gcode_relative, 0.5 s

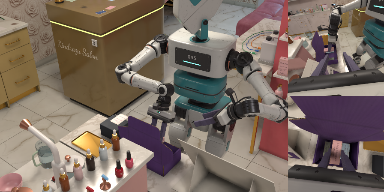R 507 0 123, 35 -2 -94, -7 -100 0, 39. L 454 210 293, -7 -82 -58, -100 8 0, 61. Base. Camera 1632 739 1233, -69 -49 -53, -56 83 -4

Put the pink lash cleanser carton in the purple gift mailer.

T1 G91 G1 X8.0 Y-0.2 Z-47.3 A0.0 B0.0 C0.0 S33.3
